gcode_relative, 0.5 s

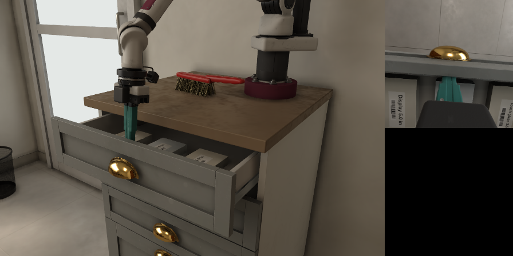R 249 -462 99, 8 -9 -99, -71 -70 0, 0. Camera 977 -431 393, -93 16 -34, 17 99 1

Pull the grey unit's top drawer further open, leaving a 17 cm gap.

G91 G1 X39.2 Y-38.3 Z-0.6 A-4.0 B-4.4 C0.4 S0.0
